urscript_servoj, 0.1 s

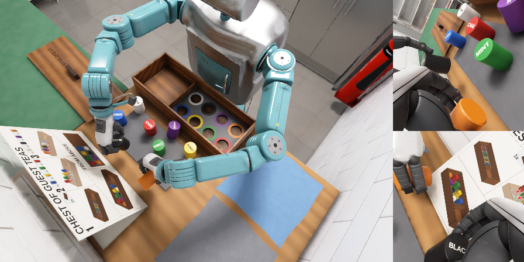R joints 111 6 -80 54 81 -76 24, 664 -2 136, -18 -1 -98, 88 44 -17, 40, tips 15 18 124, 21 73 125, 3 74 125. L joints 95 33 -63 69 99 -74 -67, 663 159 100, 31 -2 -95, 4 100 -1, 41, tips 15 -18 124, 21 -74 125, 4 -74 125. Torso joints 173. Base. Camera 719 379 844, -34 -27 -90, -68 74 3
servoj([1.9334, 0.1061, -1.3887, 0.9486, 1.4195, -1.3224, 0.4186]) # right
rq_move(149) # right
set_thumb([0.015, 0.018, 0.124]) # right
set_index([0.021, 0.073, 0.125]) # right
set_middle([0.003, 0.074, 0.125]) # right
servoj([1.6576, 0.5736, -1.0954, 1.1988, 1.7273, -1.2992, -1.1681]) # left
rq_move(147) # left
set_thumb([0.015, -0.018, 0.124]) # left
set_index([0.021, -0.074, 0.125]) # left
set_middle([0.004, -0.074, 0.125]) # left
set_torso([0.173])
set_base([0.000, 0.000, 0.0000])

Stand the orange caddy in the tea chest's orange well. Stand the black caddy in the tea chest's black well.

servoj([1.9320, 0.2261, -1.3552, 1.1913, 1.4185, -1.3080, 0.4166]) # right
rq_move(188) # right
set_thumb([0.015, 0.034, 0.121]) # right
set_index([0.020, 0.062, 0.123]) # right
set_middle([0.004, 0.066, 0.124]) # right
servoj([1.6632, 0.6640, -1.0558, 1.3273, 1.7344, -1.3038, -1.1610]) # left
rq_move(186) # left
set_thumb([0.016, -0.034, 0.121]) # left
set_index([0.021, -0.063, 0.123]) # left
set_middle([0.004, -0.068, 0.124]) # left
